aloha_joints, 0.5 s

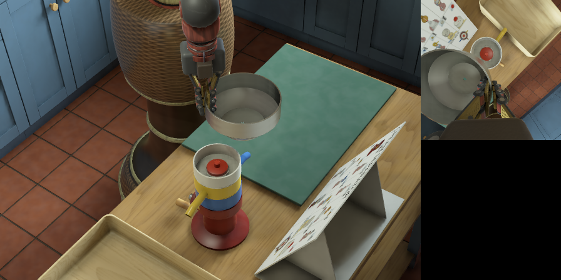R joints 37 23 20 73 0 65 2, 561 -395 351, -1 1 -100, -63 -78 0, 5. Torso joints 246. Camera 1427 -1200 1444, -51 48 -71, 71 70 -4
[0.643, 0.397, 0.342, 1.273, 0.002, 1.136, 0.036, 0.03, 0.246]

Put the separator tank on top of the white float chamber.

[0.737, 0.612, 0.259, 1.037, 0.002, 1.232, -0.057, 0.00, 0.246]
